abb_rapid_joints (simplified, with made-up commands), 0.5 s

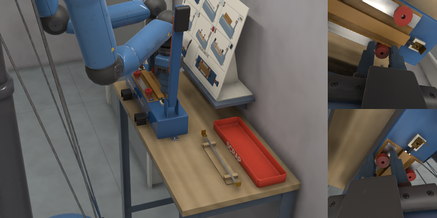R joints -29 7 92 0 -99 84, 431 -23 96, 0 -1 -100, -82 -58 1, 29. L joints -16 5 94 0 -99 -158, 453 105 96, 0 0 -100, -9 100 0, 29. Torso joints 819. Base. Camera -326 -1362 974, 41 74 -53, 88 -48 0
T_ROB_R: MoveAbsJ [-28.9,7.1,91.6,-0.3,-99.0,83.6], v10, fine, tool0;
T_ROB_R: g_MoveTo 29.3;
T_ROB_L: MoveAbsJ [-16.5,5.2,94.0,0.1,-99.3,-158.2], v10, fine, tool0;
T_ROB_L: g_MoveTo 29.3;
Set_torso [819.4];
Set_base [0.0,0.0,0.0];

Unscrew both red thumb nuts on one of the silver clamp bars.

T_ROB_R: MoveAbsJ [-29.0,7.0,91.9,-0.3,-99.2,83.7], v10, fine, tool0;
T_ROB_R: g_MoveTo 15.7;
T_ROB_L: MoveAbsJ [-16.5,5.2,93.9,0.1,-99.3,-158.2], v10, fine, tool0;
T_ROB_L: g_MoveTo 11.2;
Set_base [-0.1,-0.1,0.0];
